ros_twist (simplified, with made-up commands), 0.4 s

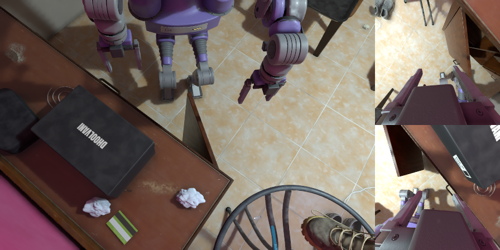R 414 -254 897, 0 0 -100, 0 -100 0, 80. L 552 141 865, 0 0 -100, 0 -100 0, 80. Camera 880 -154 1545, -36 10 -93, 14 99 5

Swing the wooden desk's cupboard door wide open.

right_twist: {linear: {x: 0.001, y: -0.001, z: -0.095}, angular: {x: 0.00, y: 0.00, z: 0.00}}
right_gripper: {position: 0.080}
left_twist: {linear: {x: 0.002, y: 0.001, z: -0.095}, angular: {x: 0.00, y: 0.00, z: 0.00}}
left_gripper: {position: 0.080}
